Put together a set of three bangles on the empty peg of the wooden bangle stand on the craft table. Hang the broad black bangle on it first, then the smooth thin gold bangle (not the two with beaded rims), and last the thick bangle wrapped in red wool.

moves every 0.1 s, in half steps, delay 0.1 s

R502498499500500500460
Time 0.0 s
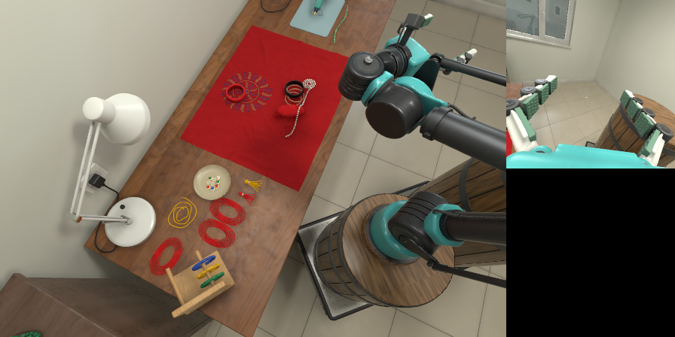C568 R609626378587507548548494413116

R498502501500500503460
R494510505500500507460
R486520511502498516500
R477532517502498523460
R467544522502500533460
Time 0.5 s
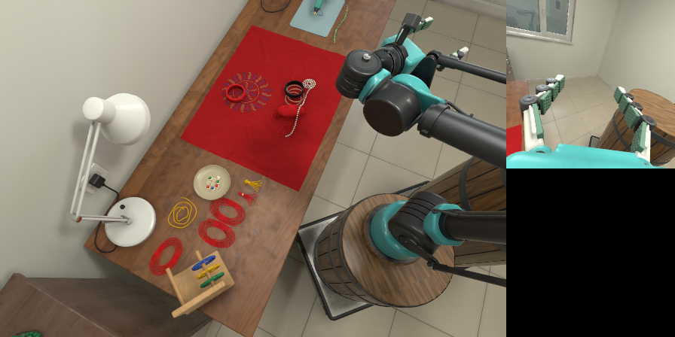C568 R606629380586514549549499413088

R459556528502500543460
R454562532504502549460
R450566534506506552472
R449566535506508555500
R452566533505510554500
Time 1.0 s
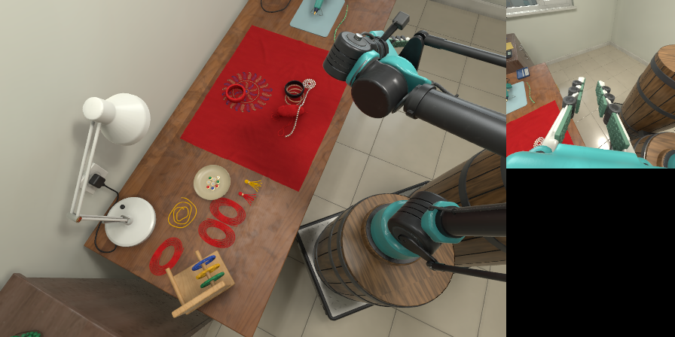C568 R594646389575546547541523412024

R454564532505512554500
R454562532505514554500
R453560530506516552500
R453558530506518552500
R454558529505520551500
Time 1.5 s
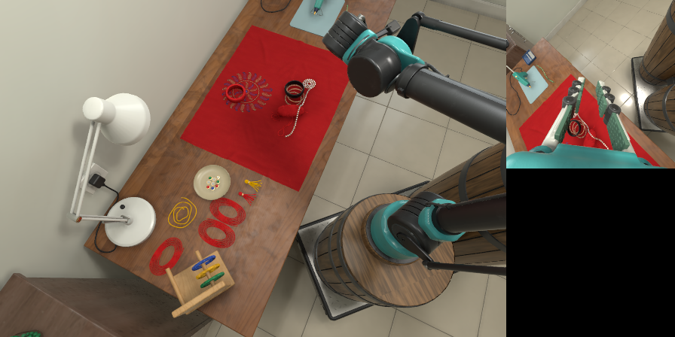C568 R580664398551575542512542410024

R456556528504522552500
R459556528502524550500
R459554528503526548500
R457554526503526548500
R457552526501528549500
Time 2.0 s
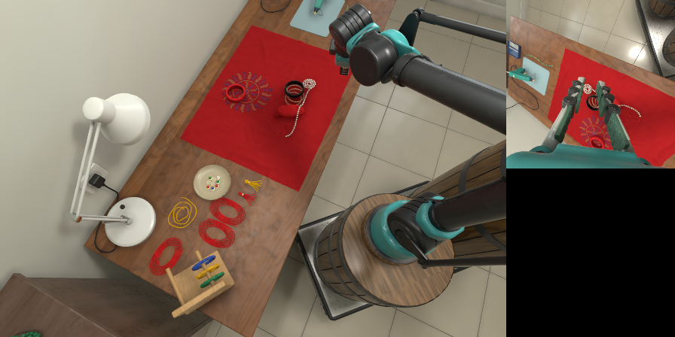C568 R567681406521591536471541414024

R460550527500528547500
R460550527499528546500
R462550526499528546500
R463546524498528544500
R467538519497526537500
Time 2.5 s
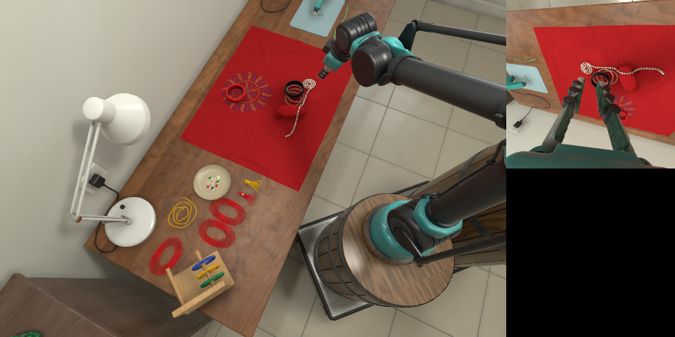C568 R555696414490593534435520427024

R475532516497520530500
R483522510497514522500
R490512507498510514500
R495506504499506508500
R498504501499504506500
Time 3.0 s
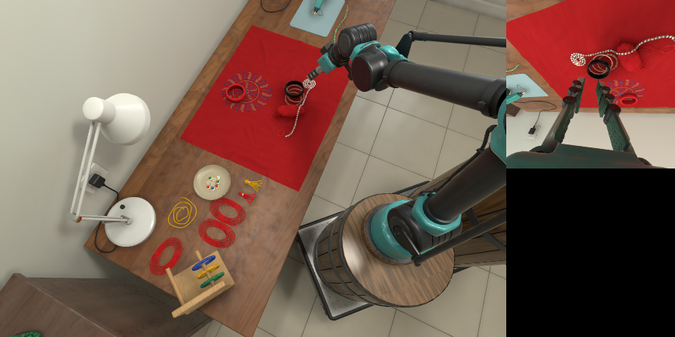C568 R549703418475591534422502438024

R498502501
R499498498501500502500
hold
hold
hold
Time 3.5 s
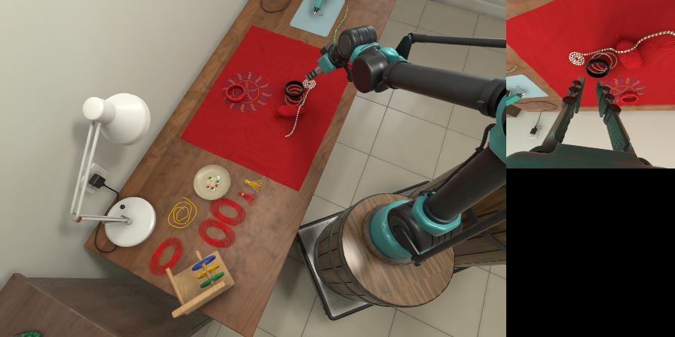C568 R549704418474590535421500439024

hold
hold
R503496498
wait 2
R500498500
R499508506499500498500
R496520511496500498500
R493538520495498496500
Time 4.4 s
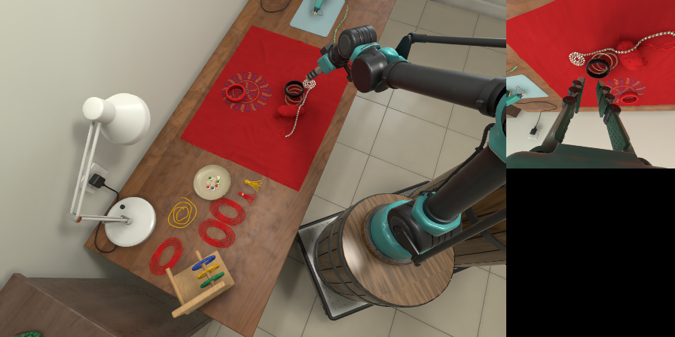C568 R549704419474590534421500439024

R489554528492496493500
R485562533491496492500
R485564533492498493500
R489558528494498495500
R491548522494498495500
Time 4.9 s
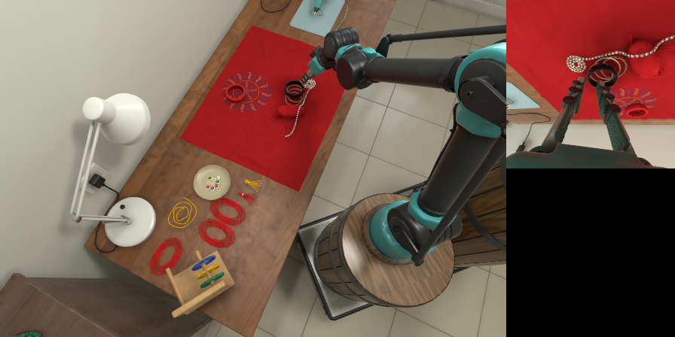C568 R545720427478594528422501437024

R492536513
R495528506
R498520504
R500512503
R500504500
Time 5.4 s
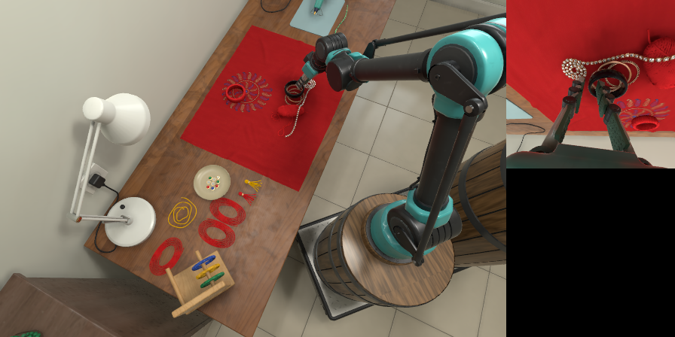C568 R543731431480595525423501436024

hold
hold
R502496499500500500482
hold
hold
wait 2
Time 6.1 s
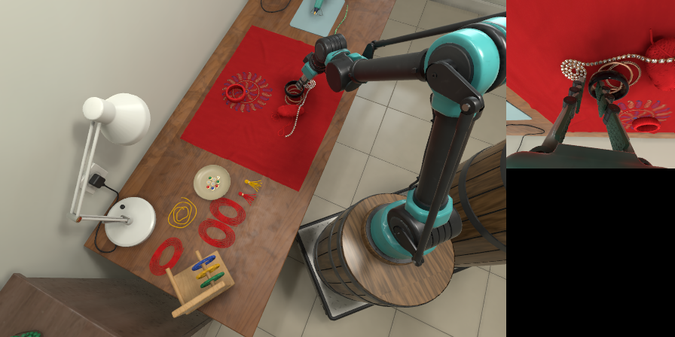C568 R543731431480595525423501436018

hold
hold
hold
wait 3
R500484497
R500468497
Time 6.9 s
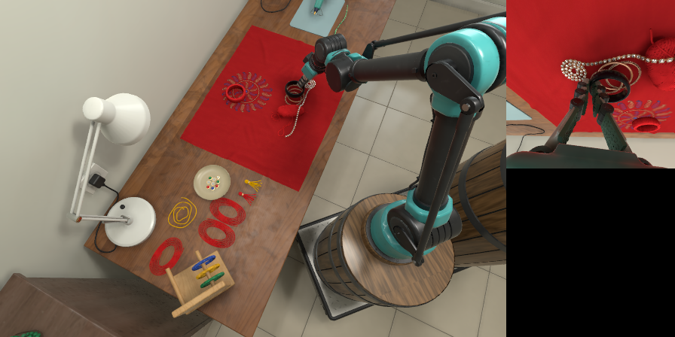C568 R543731431480595525423501436007

R498450491
R494436485
R494432482
R495440484
R497458490
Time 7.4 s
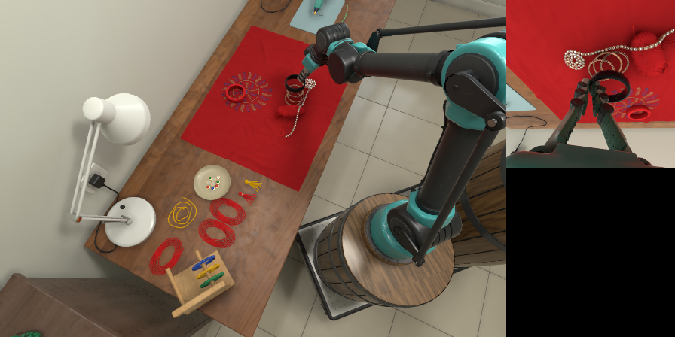C568 R542718428481595525423501436007

R498476494
R500488497
hold
hold
R491496484497498502500
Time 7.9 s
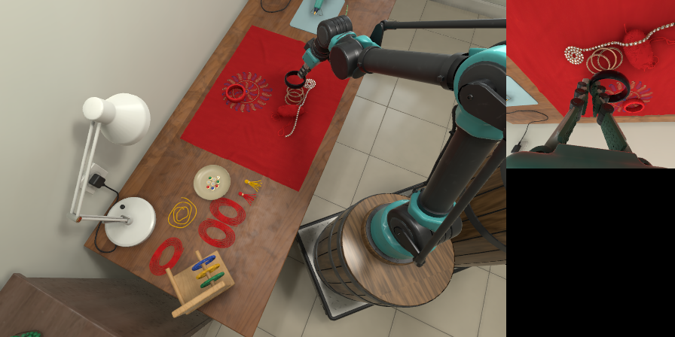C568 R541712427480595525423501436007

R479494468492496506500
R465490446487494509500
R454488427481492511500
R447488415477490512500
R442488411475488513500
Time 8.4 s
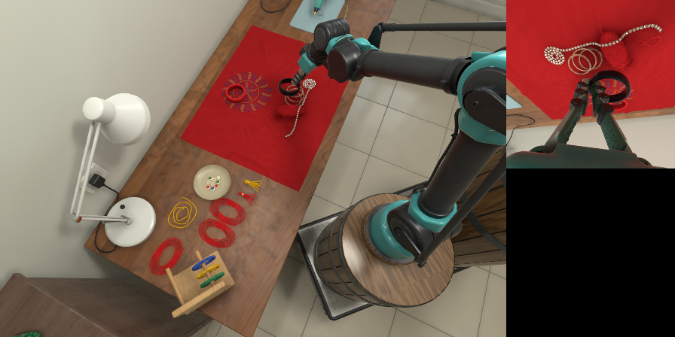C568 R534711416474595515426490434007

R440488408475486513500
R441486407475486513500
R441486407474486512500
R440488408472484513500
R440488408472484513500
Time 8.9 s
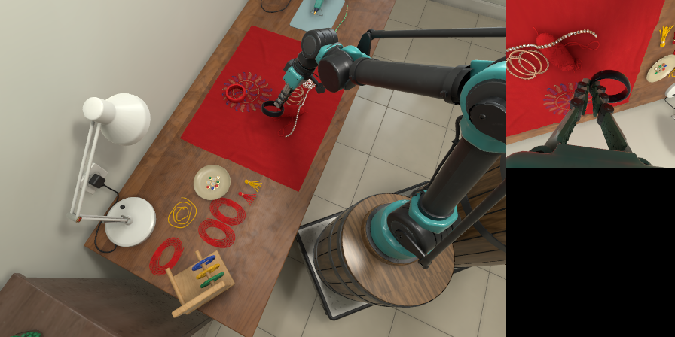C568 R517708391463593490436467430007

R441486407473484510500
R441486407473484507500
R440486408472484509500
R440486408472482509500
R441486407473482507500
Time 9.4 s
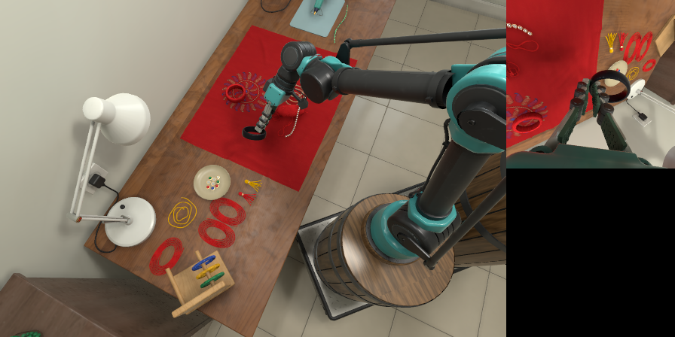C568 R500705366460583462450445433007

R441486407473482507500
R442486408473480507500
R442486408474480505500
R442486408474480505500
R442486408474480505500
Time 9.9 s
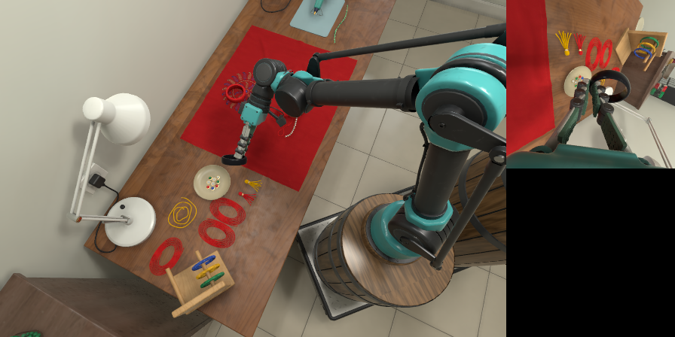C568 R484702340465569437464428440007

R442488408475480503500
R442488408478480504500
R442490408478482504500
R442492408480484503500
R441492409481484501500
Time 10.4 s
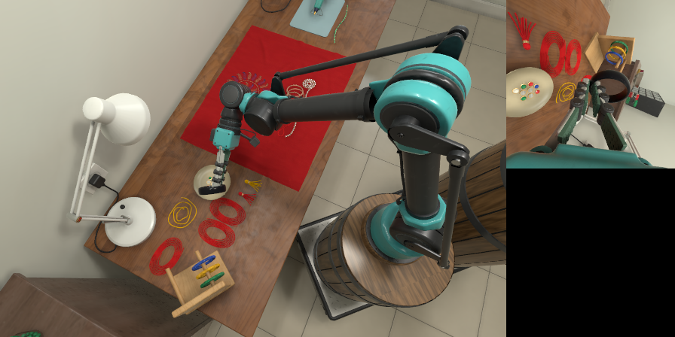C568 R468700315477553419477416452007

R441494409483486500500
R442496411484488499500
R448496419487490499500
R459496434490492500500
R472498456493494500500
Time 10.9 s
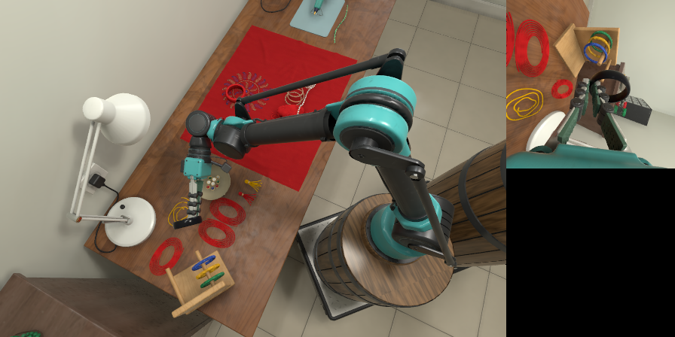C568 R452699292489541410482410461007

R484498475496496501500
R493496488
hold
hold
hold
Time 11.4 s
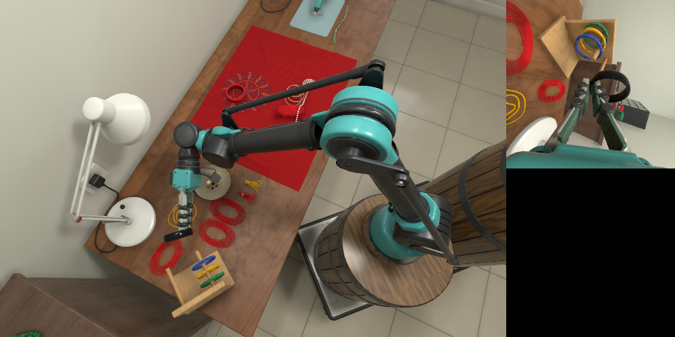C568 R447699285492538408483408464007

hold
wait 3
R494504489498500501500
R487512475497498500500
R474522457495496496500
R465530446493496498500
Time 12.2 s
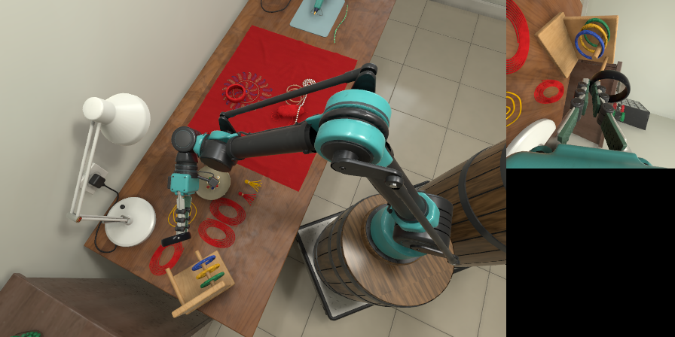C568 R445701281493536407483408465007

R469538448494498499500
R479540461497498500500
R486538471
R494532475
R507520470500496500500
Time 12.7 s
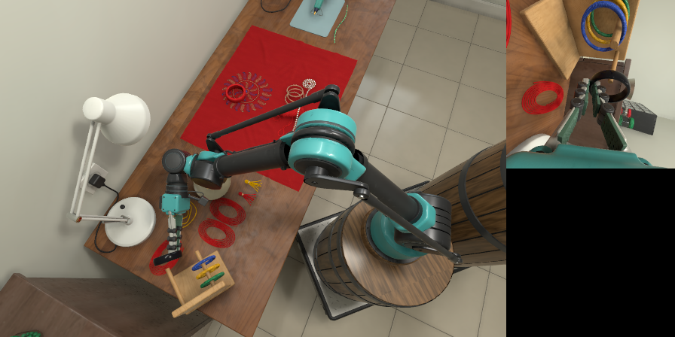C568 R438713270495533406482407468007

R516506464501494502500
R520498460503492500500
R524496458503490500500
R524498458501490502500
R524498458501490502500
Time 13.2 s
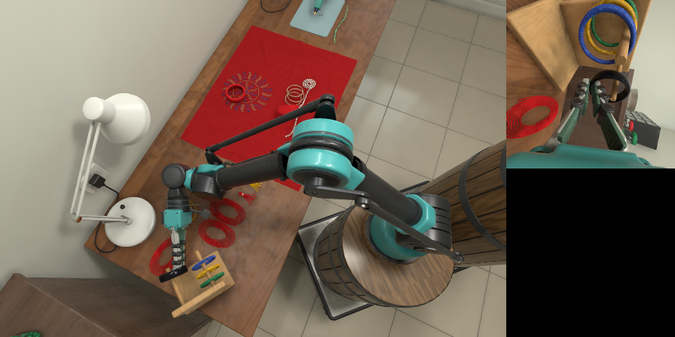C568 R442715260502534406485407466007

R525496459500490500500
R523496461500492500500
R522500462501492502500
R518504467501492502500
R512508479
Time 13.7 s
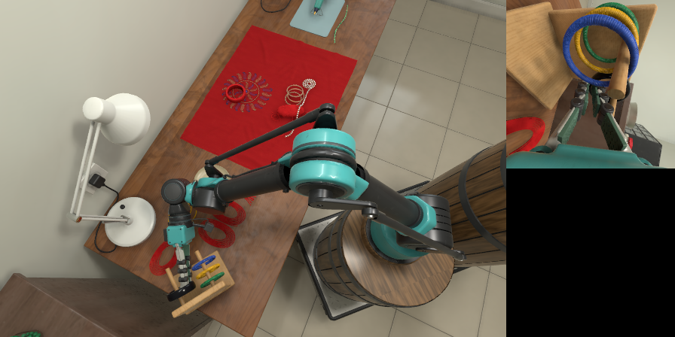C568 R448715249509535407489407464007

R506510491
R502506496
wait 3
R503496500500500500509
hold
hold
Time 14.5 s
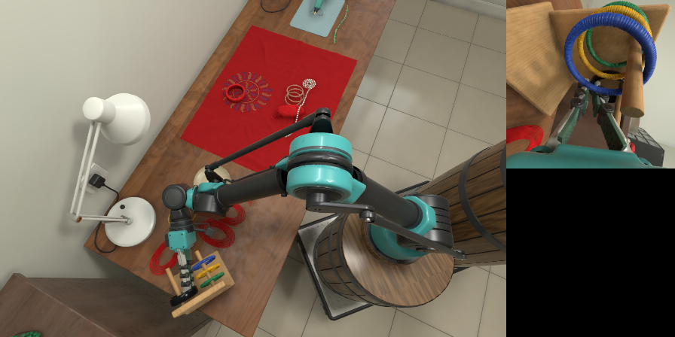C568 R449718247511535407489407464007

hold
hold
hold
R499494506
R495492516
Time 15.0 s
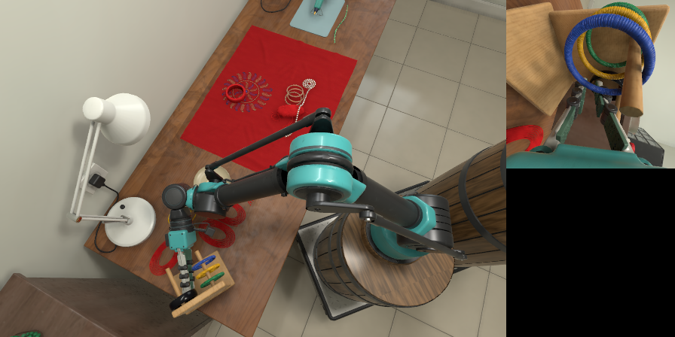C568 R449717247511535407489407464016

R493490528502500499500
R492486533
R491482542
R492476553
R497470567501500502500
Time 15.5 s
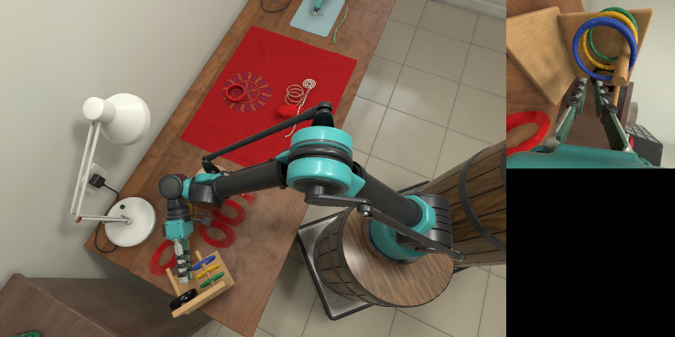C568 R446715255511535407488408464016

R505462574502504503500
R519456576502510503500
R533448578502516506500
R542444581504518509500
R546444580506520508500
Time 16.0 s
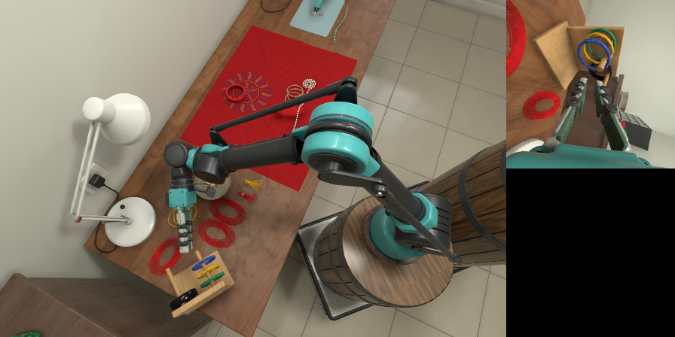C568 R449705276503537407489408463016

R546446580506518508500
R546450583509516508500
R547458584513514508500
R550468588516510505500
R549478590521506505500
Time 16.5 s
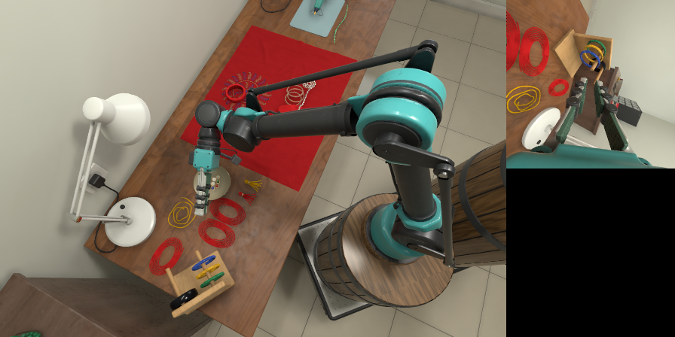C568 R461691299485544411489410458016

R550488592525504504500
R553498592531500502500
R553508595536496501500
R552514594536492498500
R553516592536490496500
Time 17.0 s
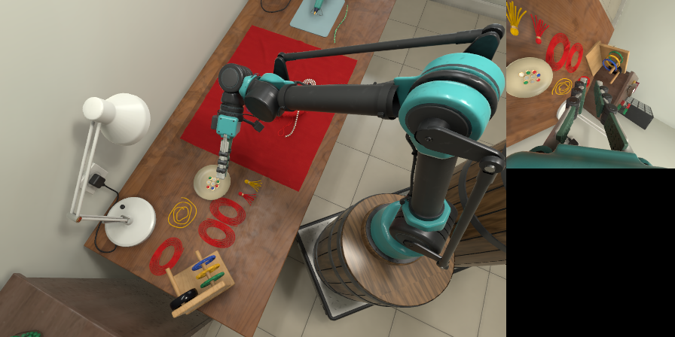C568 R475690325481564425491423437016

R553516592537488493500
R553516595536488491500
R553518595534486490500
R553518595533486488500
R552518594534484485500
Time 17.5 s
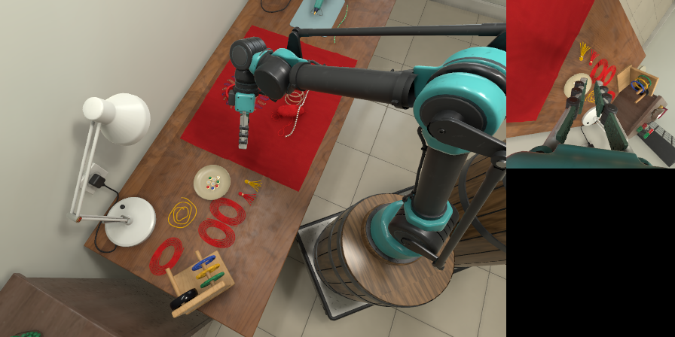C568 R490695352492585448495447415016

R553516595533484483500
R553516595530484483500
R553516595527484480500
R552516594526482478500
R552516594525482477500
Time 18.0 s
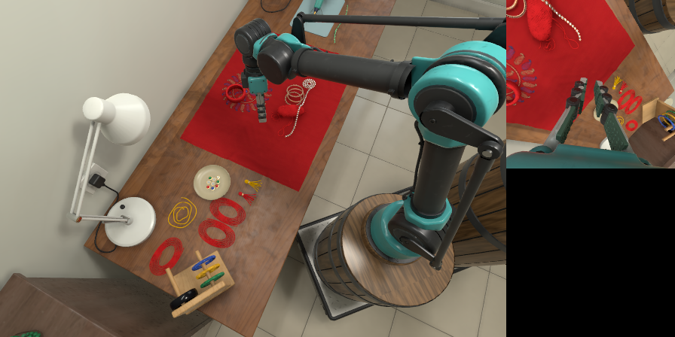C568 R504700378511595472502472404016

R553514595524484475500
R553514595523484473500
R550514588521484475500
R543512578518486477500
R533508558513490481500
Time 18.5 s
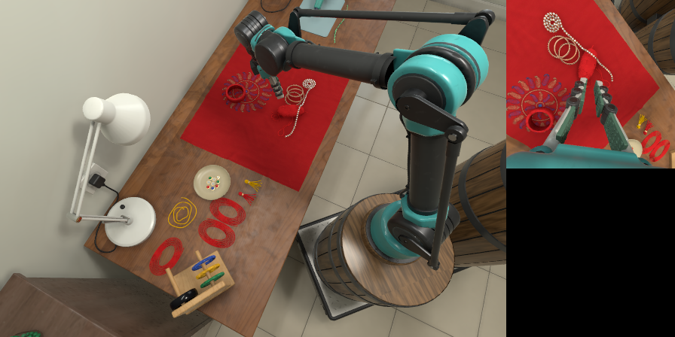C568 R519705404535594494513489401016

R520504537508492487500
R509502518504496492500
R502500506
R501498502
hold
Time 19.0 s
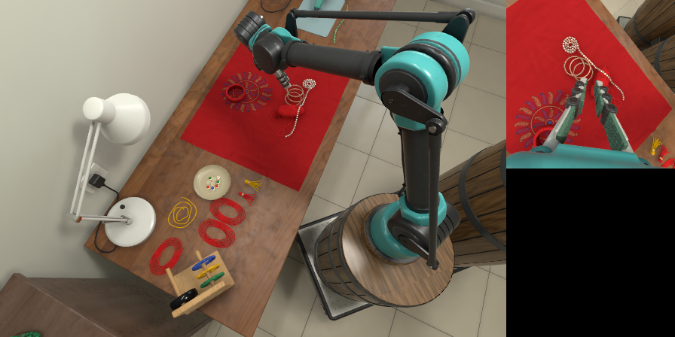C568 R524707413544590502517494402016

hold
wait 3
R502496496
R501496494
R500498497
hold
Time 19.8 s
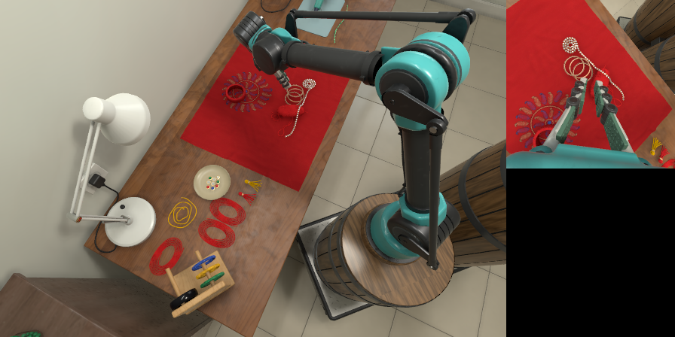C568 R524706413544590502517494402016

hold
R509508498500496500500
R517524500500494500500
R527542500501492502500
R537558500501490502500
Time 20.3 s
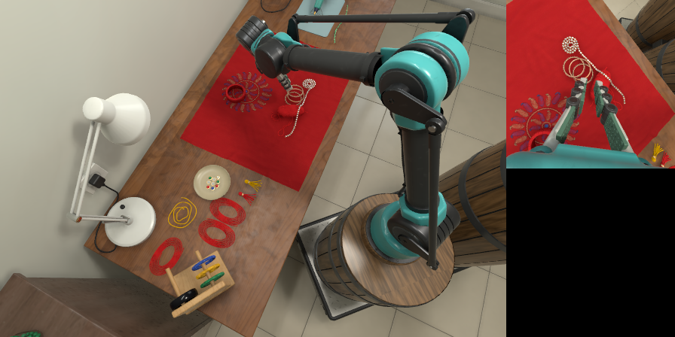C568 R526711413544590504520494402016

R543566501500488500500
R543566501500488500500
R534558500500490500500
R527546500498492501500
R518532501
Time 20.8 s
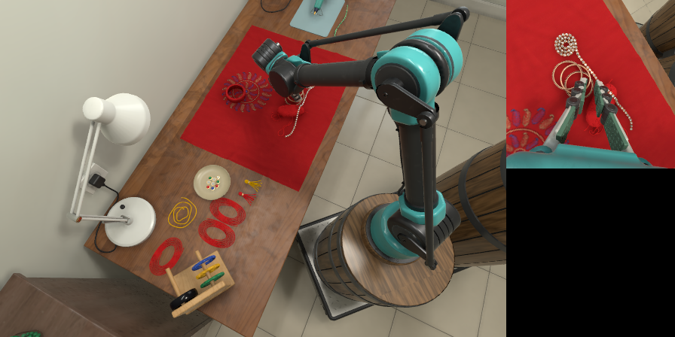C568 R536729414543590508530494405016

R510520500
R507512500
R507510500
hold
hold
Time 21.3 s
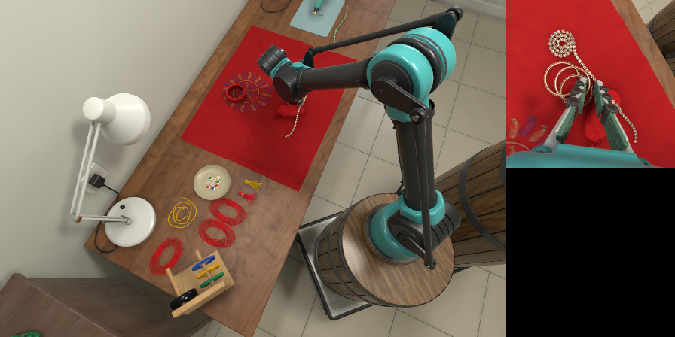C568 R539734414543590508531494405016

R502496499500500500484
hold
hold
hold
hold
hold
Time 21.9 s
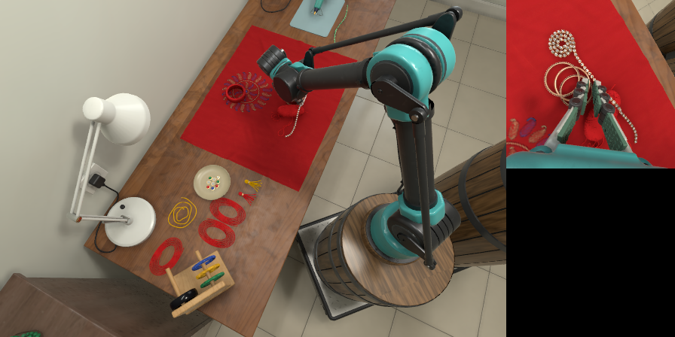C568 R539734414543590508531494405004

hold
hold
hold
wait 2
R502496499497498500500
R503494500494496499500
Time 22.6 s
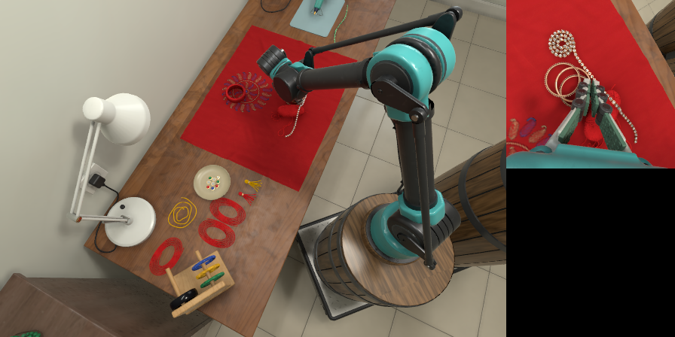C568 R539734414543590508531494405003

R503490500490492500500
R504488502486490501500
R505484504478486501500
R506480505476484501500
R505480504476484501500
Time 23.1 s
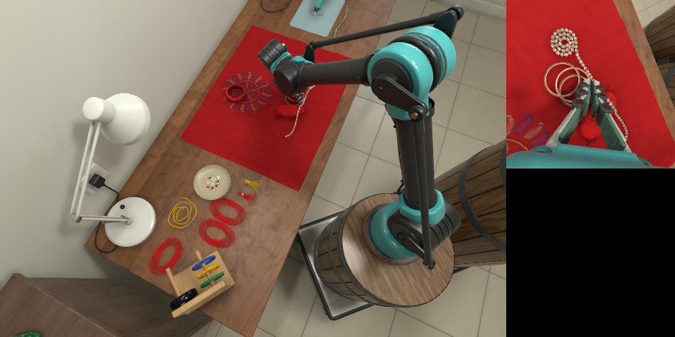C568 R539732415543590501539482410003

R506482501476484501500
R507484490483490500500
R507484475492494499500
R507482465
R507474462
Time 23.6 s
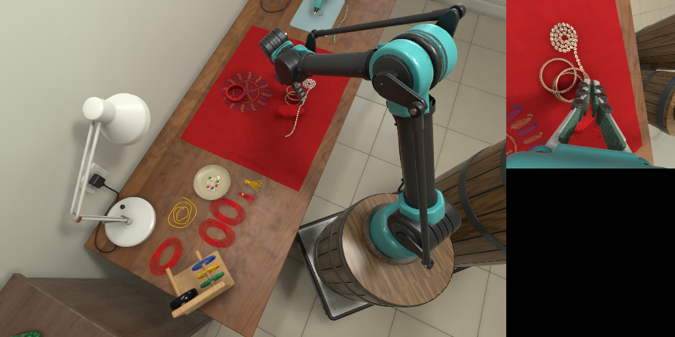C568 R540728413543590490549467420003

R506454468498500501500
R503436478
R504432485
R504438489
R502456493
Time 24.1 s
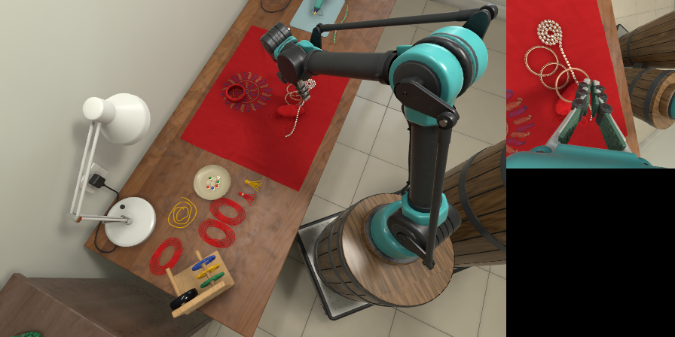C568 R541715406543590489550466420003

R502474496
R500486497
hold
hold
hold
